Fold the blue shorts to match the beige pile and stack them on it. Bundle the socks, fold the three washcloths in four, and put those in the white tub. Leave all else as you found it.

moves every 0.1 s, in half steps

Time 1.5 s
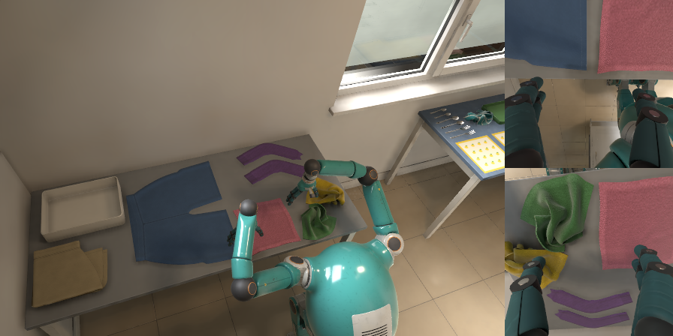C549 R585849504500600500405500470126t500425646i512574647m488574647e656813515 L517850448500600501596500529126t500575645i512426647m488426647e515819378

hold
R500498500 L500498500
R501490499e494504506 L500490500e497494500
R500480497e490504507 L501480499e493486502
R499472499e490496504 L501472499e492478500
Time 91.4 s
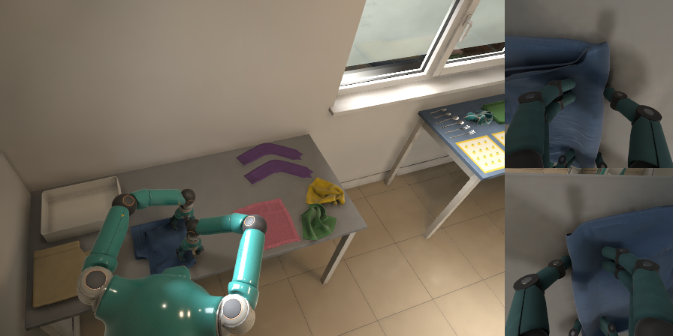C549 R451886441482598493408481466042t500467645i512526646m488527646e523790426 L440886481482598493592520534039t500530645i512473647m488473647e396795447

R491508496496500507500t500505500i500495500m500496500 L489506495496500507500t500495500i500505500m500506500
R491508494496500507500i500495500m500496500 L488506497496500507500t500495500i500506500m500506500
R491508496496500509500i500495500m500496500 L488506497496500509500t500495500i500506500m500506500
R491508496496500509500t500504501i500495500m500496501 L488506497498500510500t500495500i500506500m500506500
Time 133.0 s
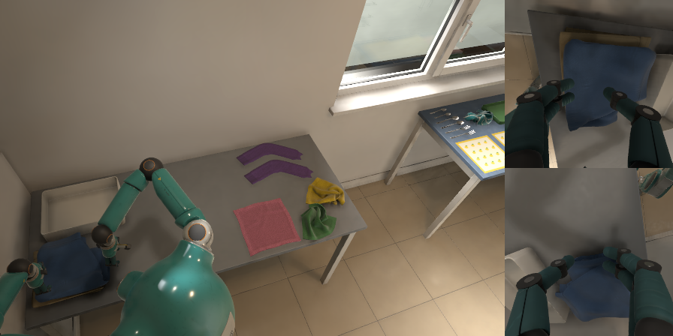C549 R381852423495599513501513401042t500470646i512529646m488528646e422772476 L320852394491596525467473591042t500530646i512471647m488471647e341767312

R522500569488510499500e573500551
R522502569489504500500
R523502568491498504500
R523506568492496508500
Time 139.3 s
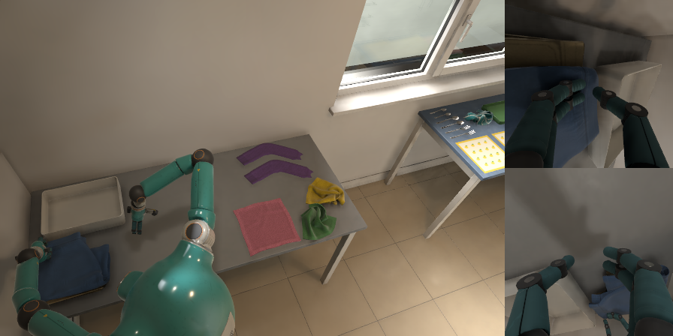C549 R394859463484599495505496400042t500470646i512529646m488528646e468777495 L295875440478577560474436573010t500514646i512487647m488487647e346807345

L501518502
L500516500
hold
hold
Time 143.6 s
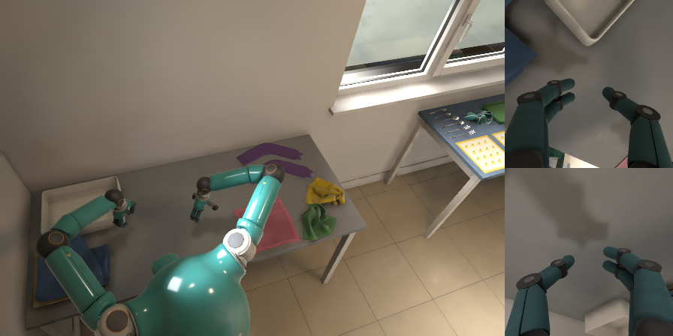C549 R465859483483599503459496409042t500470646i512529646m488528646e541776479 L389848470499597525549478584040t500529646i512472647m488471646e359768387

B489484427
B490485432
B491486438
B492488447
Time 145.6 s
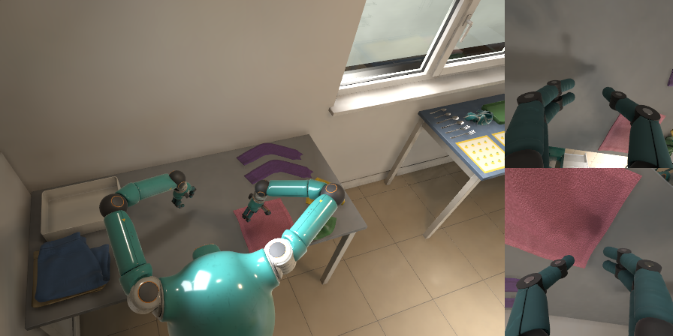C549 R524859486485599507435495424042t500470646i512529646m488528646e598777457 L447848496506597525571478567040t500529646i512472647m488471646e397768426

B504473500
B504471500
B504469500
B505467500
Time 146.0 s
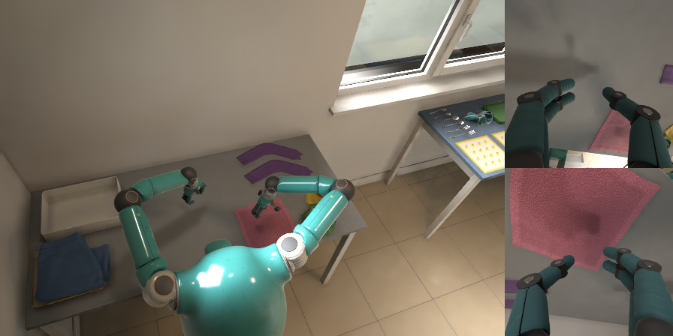C549 R534859491485599507435496424042t500470646i512529646m488528646e609777463 L457848501506597525571478567040t500529646i512472647m488471646e408768432

B505466501
B505465501
B505464500
B506463500
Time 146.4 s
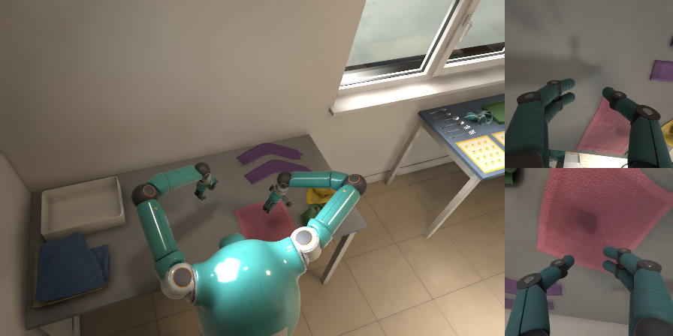C549 R547859499485599507435495424042t500470646i512529646m488528646e623777471 L471848508506597525571478567040t500529646i512472647m488471646e422768439

B506462500
B506461500
B505461500
B505460501
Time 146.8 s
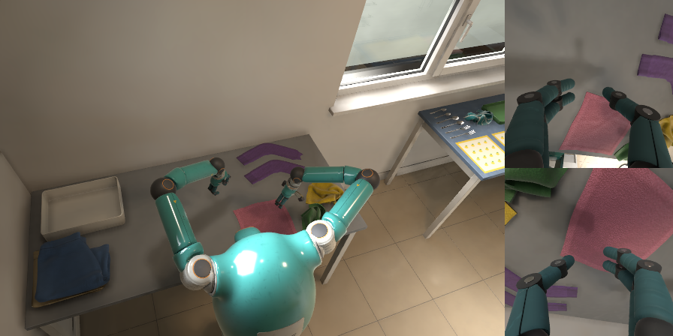C549 R564859508485599507435495424042t500470646i512529646m488528646e638777479 L488848517506597525571478567040t500529646i512472647m488471646e437768447

B506460501
B506459500
B506460500
B506460500
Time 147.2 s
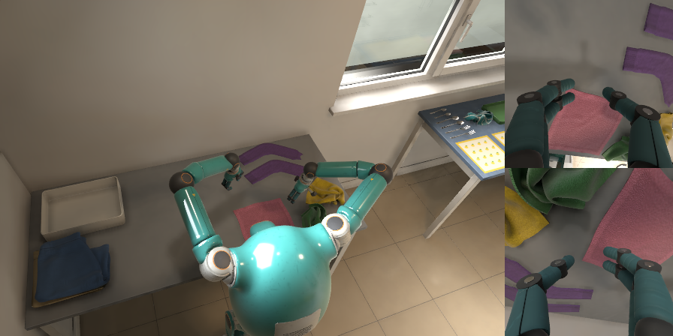C549 R578860515485599507435495424042t500470646i512529646m488528646e653777487 L501848524506597525571478567040t500529646i512472647m488471646e452768455

B506460501
B506460501
B506461500
B506462500
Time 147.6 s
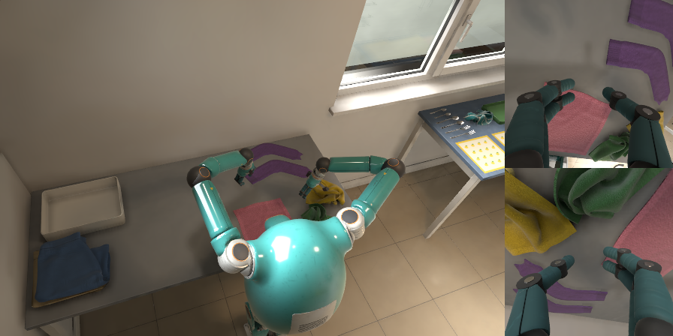C549 R595859524485599507435495424042t500470646i512529646m488528646e669777495 L518848533506597525571478567040t500529646i512472647m488471646e468768463

B505462500
B505463500
B505465500
B505466501
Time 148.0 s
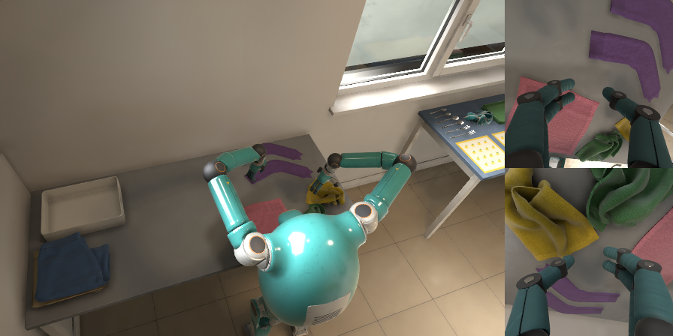C549 R609859532484599507435495424042t500470646i512529646m488528646e683777503 L532848540506597525571478567040t500529646i512472647m488471646e482768471

B505467501
B505469500
B504471500
B504472500
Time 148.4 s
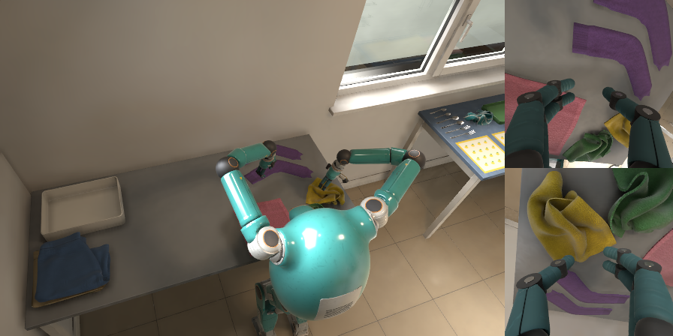C549 R619860537484599507435495424042t500470646i512529646m488528646e695777510 L543848546506597525571478567040t500529646i512472647m488471646e494768477

B504474500
B503476500
B503478500
B503480500
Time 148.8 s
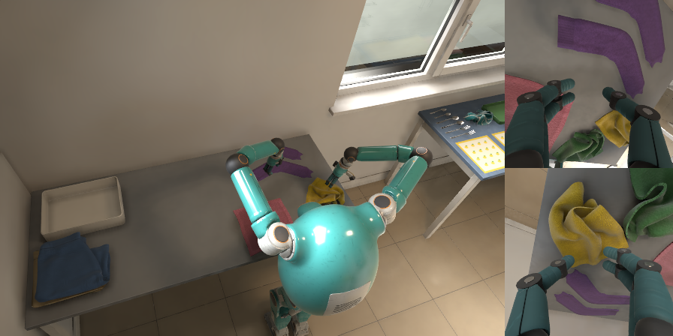C549 R630859543484599507435495424042t500470646i512529646m488528646e704777515 L553848552506597525571478567040t500529646i512472647m488471646e503768482

B503482500
B502484500
B502487500
B502489501
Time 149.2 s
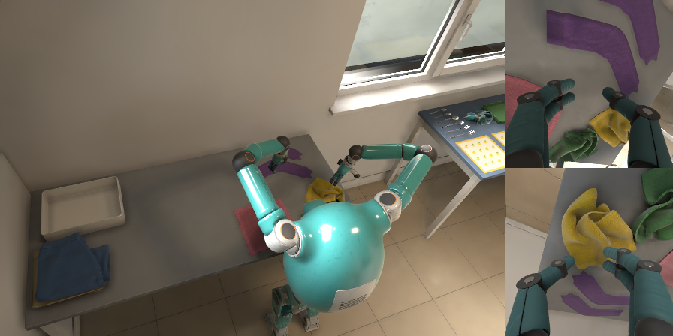C549 R635859546484599507435495424042t500470646i512529646m488528646e711777518 L559848555506597525571478567040t500529646i512472647m488471646e510768485

B501492501
B501494500
B501496499
hold
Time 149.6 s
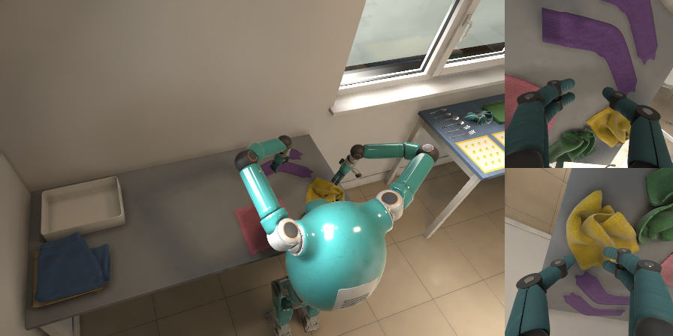C549 R637859547484599507435495424042t500470646i512529646m488528646e713777519 L561848556506597525571478567040t500529646i512472647m488471646e512768487

hold
hold
E498503
E486518
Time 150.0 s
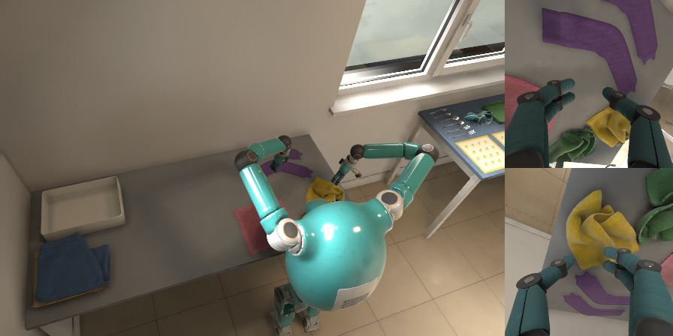C549 R637859547485599507435495424042t500470646i512529646m488528646e713777519 L561848556506597525571478567040t500529646i512472647m488471646e512768487

E471538
E463549
E470540
hold
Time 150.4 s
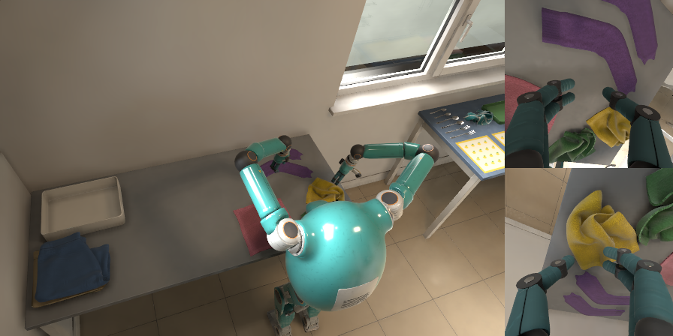C549 R637859547485599507435495424042t500470646i512529646m488528646e713777519 L561848556506597525571478567040t500529646i512472647m488471646e512768487

hold
hold
hold
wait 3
E509487
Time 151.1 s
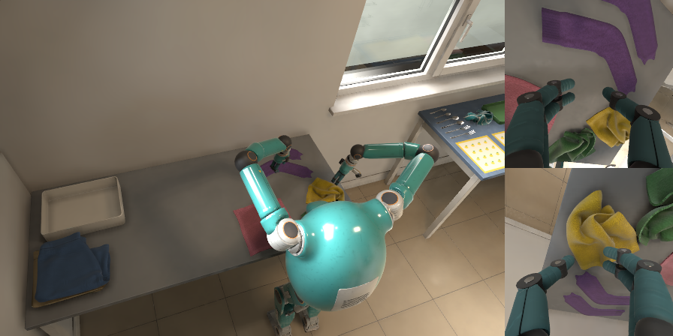C549 R637859547485599507435495424042t500470646i512529646m488528646e713777519 L561848556506597525571478567040t500529646i512472647m488471646e512768487

E526464
E541442
E545437
E533454
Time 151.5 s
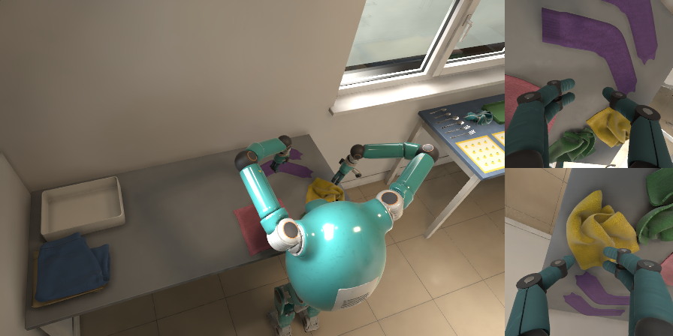C549 R637859547485599507435495424042t500470646i512529646m488528646e713777519 L561848556506597525571478567040t500529646i512472647m488471646e512768487

hold
hold
hold
hold
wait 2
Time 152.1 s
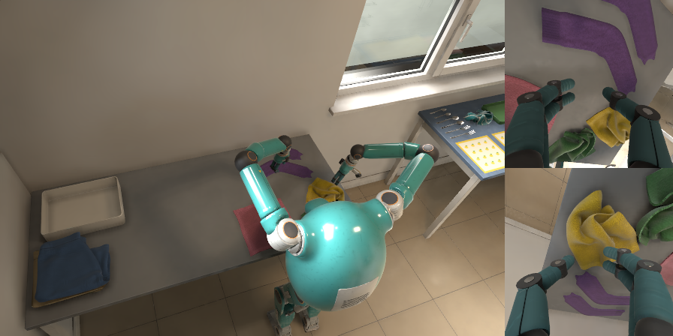C549 R637859547485599507435495424042t500470646i512529646m488528646e713777519 L561848556506597525571478567040t500529646i512472647m488471646e512768487

R492490512503506499500t500503500i500497500m500498500 L492492503499500502500t500498500i500502500m500503500
R484482524503512499500t500506499i500496500m500496500 L484484506500502504500t500495499i500503500
R479478534501516498500t500503500i500498500m500498500 L478480509499502506500t500498500i500502500m500502500
R473478543502520496500t500508498i500495499m500495499 L471480510498502510500
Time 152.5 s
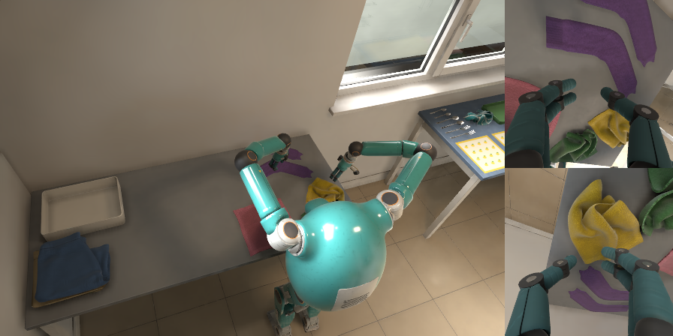C549 R635856552486599509430497429035t500474645i512526646m488526646e710776522 L558846557504597524572481567035t500526645i512474647m488474646e512766486

R469474552503524495500t500499500i500500501m500500501 L466478515498502510500
R464472556504526495500i500501501m500501501 L464478516497502512500t500501500
R464472558504528495500 L462476515497502512500
R464470558504528497500e447490528 L462476515497504512500
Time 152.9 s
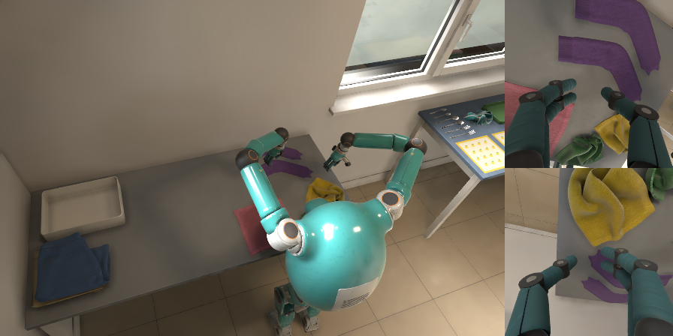C549 R628851562491599513419500441035t500474645i512526647m488526647e700776528 L551842560497597522574487566036t500527645i512474647m488474646e513765486

R464470558504528497500e443488526 L462476515497504512500
R464470556504526495500 L463478513497502512500
R466472553503524495500 L464478514499502511500
R471476546502522496500 L468482511498502510500
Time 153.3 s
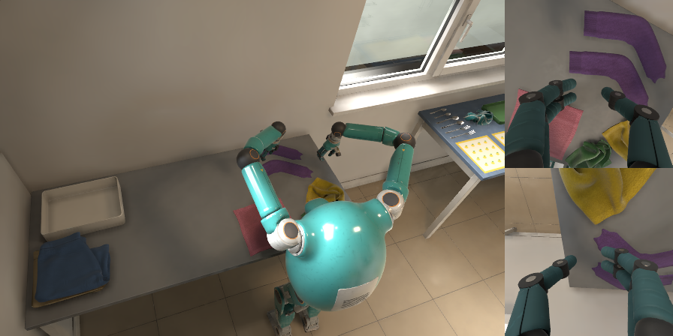C549 R620844575497599516408504461036t500473645i512526647m488526647e688774534 L542836563489597520577495564036t500527645i512474647m488474646e514764487

R477482538504518497500 L475484510498502508500
R484486528504514497500 L483488507499502506500
R490492515 L489494504
hold
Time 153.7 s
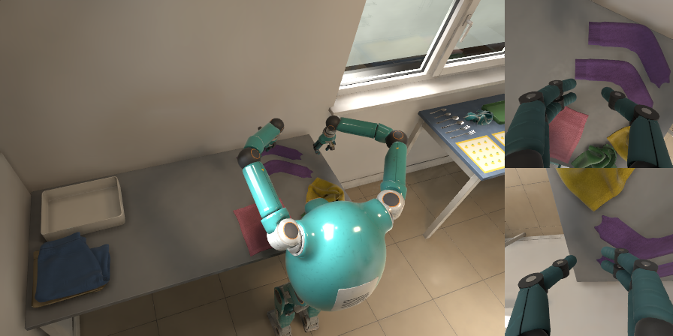C549 R616841581501598518405506471036t500473645i512526647m488526647e681773536 L538833565485597520578499563036t500527645i512474647m488474646e515763487

hold
R500500500
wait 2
R500502500
R500504500 L499502502
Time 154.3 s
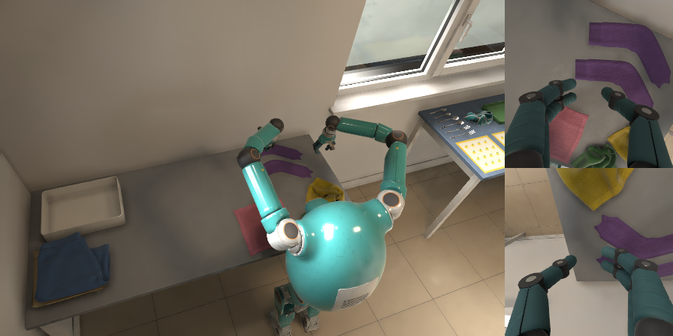C549 R616841582501598518405506471036t500473645i512526647m488526647e681773536 L538834565485597520578499563036t500527645i512474647m488474646e515763487

hold
hold
hold
R500504500 L502504501
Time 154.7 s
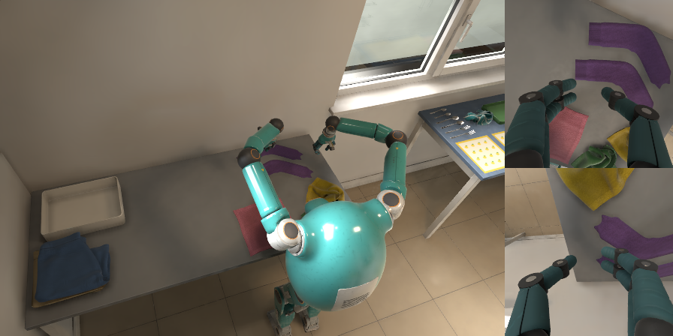C549 R616841582501598518405506471036t500473645i512526647m488526647e681774536 L537834565485597520578499563036t500527645i512474647m488474646e515764487

R499528502496500498500e503534512 L502528501496500498500e491526514
R500552500495500497500e509578528 L499554502494500499500e473552525
R500568500495500497500e515604538 L497572501494500499500e459572531
R499556502e520602532 L501558503498500499500e455570525
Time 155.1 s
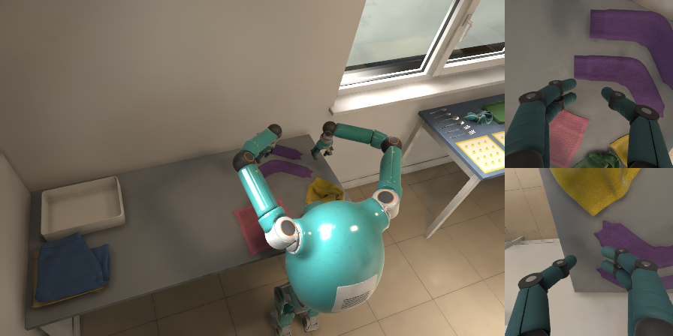C549 R616854582502599514405506470036t500473645i512526647m488526647e682788541 L537847565486598515578501563036t500527645i512474647m488474646e510774492

R500538500e517586526 L502538501e461560517
R501532498e512576521 L501530498e466556515
R500530500502500501500e509574518 L501530498502500501500e470560512
R497528501502500501500e507572514 L502528501504500502500e473560509
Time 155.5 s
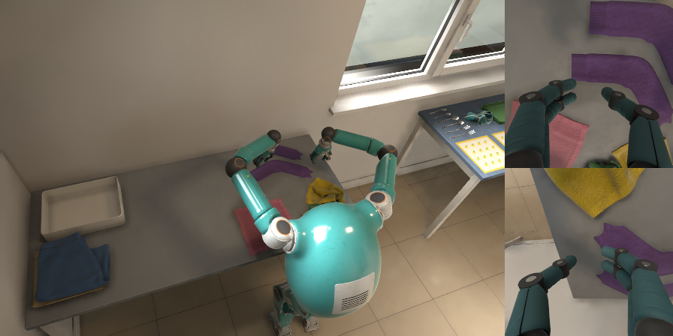C549 R616862582502599515405506471036t500473645i512526647m488526647e685806546 L537855565486598517578501563036t500527645i512474647m488474646e502788495

R497522501502500501500e505566513 L502522501e478556509
R500516500502500501500e502566514 L500514500502500501500e480556508
R500502500504500502500e500552509 L500500500502500501500e486542507
Re498524504 L500490500e496518500
